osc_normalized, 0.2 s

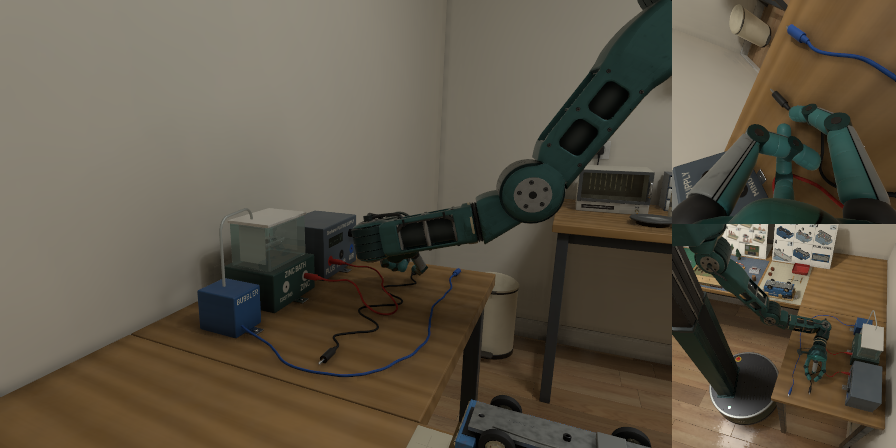R 452 -219 38, -16 -71 -68, 16 66 -73, 25, tips 0 30 106, 14 8 152, -14 8 152. Base. Camera 373 749 354, 24 -94 -23, -97 -25 -1

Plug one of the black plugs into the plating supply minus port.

[-0.032, -0.098, -0.037, 0.007, 0.020, -0.001, 0.67, 0.000, 0.000, 0.000, 0.000, 0.000, 0.000, 0.000, 0.000, 0.000, 0.000, 0.000, 0.000]
